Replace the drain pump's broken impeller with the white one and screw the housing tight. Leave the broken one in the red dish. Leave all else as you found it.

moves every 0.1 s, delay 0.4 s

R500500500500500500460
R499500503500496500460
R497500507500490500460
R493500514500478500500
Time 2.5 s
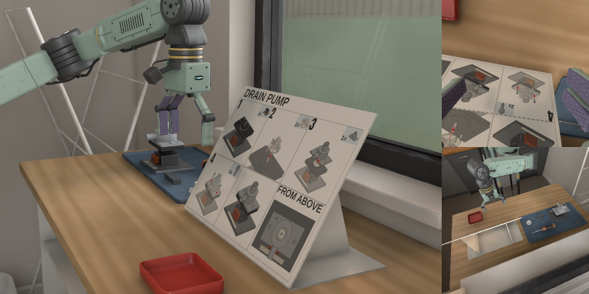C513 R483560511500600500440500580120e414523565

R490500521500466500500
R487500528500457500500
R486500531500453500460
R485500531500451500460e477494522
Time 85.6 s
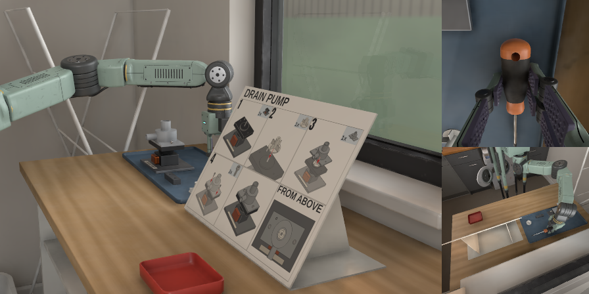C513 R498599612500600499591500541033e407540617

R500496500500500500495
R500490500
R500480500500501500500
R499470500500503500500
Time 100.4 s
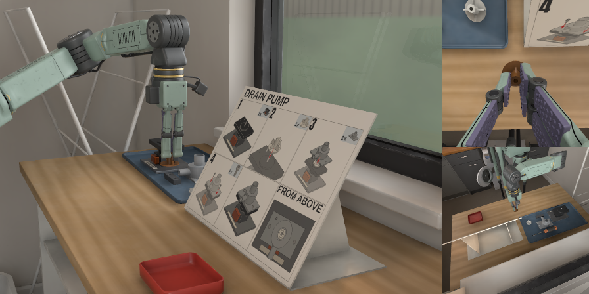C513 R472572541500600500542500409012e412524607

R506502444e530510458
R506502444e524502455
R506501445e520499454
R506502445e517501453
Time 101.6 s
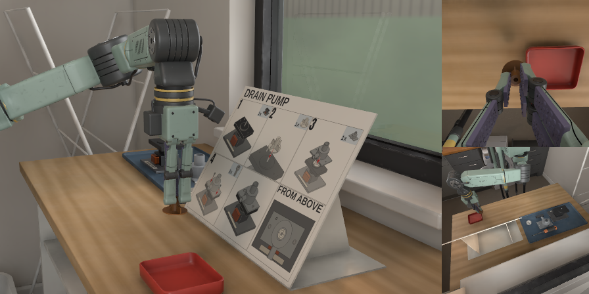C513 R480574471499600500542501409012e442526551

R502501490
hold
hold
hold
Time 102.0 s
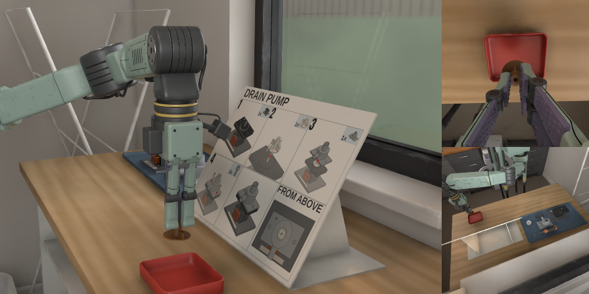C513 R483577451499600501542501409012e443529530

R501500500
R500501500
R500504501
R500509503
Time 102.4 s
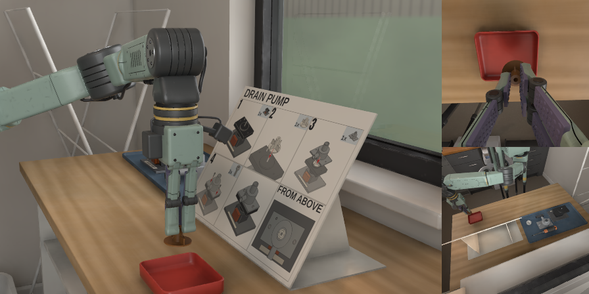C513 R483577448500600500542500409012e443530528

R501517505
R501525507
R501529508
R501529508
R500524505
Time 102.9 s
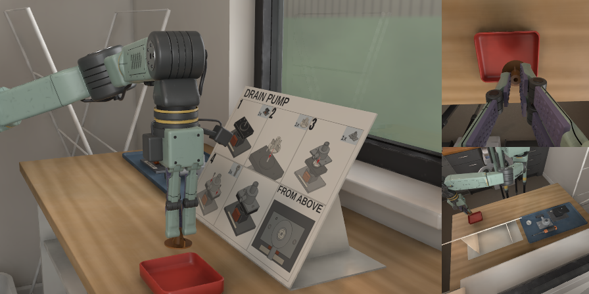C513 R483579449500600500542500409012e443530529

R500517503
R500511501
R500507501500500500524
R500503500
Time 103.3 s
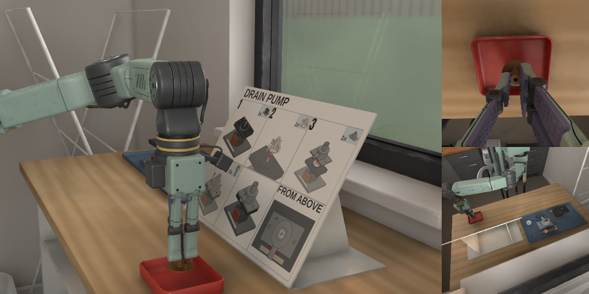C513 R484590452500600500542500409012e445535533

hold
hold
hold
hold
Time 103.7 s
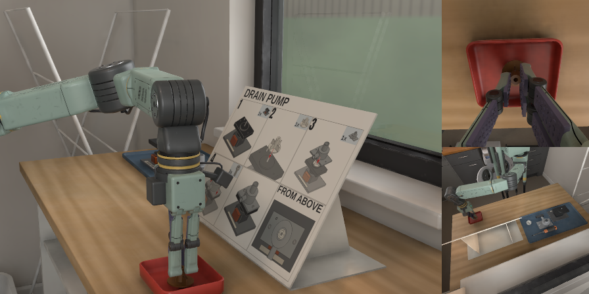C513 R483596453500600500542500409013e446537535

hold
hold
R500493500
R500484501
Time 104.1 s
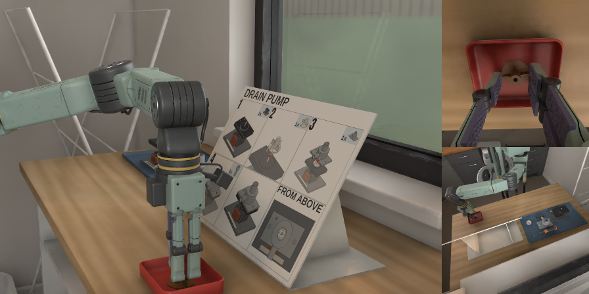C513 R483596453500600500542500409036e446537535

R499474504
R498469511
R496474526
R494484541
R493492551
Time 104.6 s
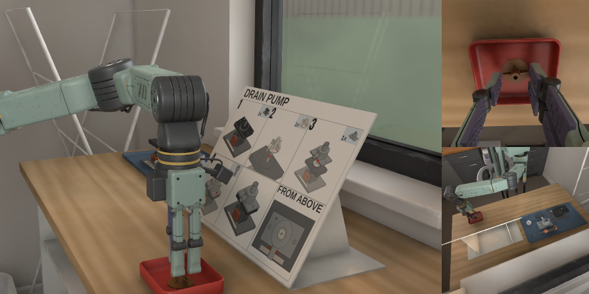C513 R484594453500600500542500409036e446536535

R492494555
R491495555e491497553
R491496555
R492496557
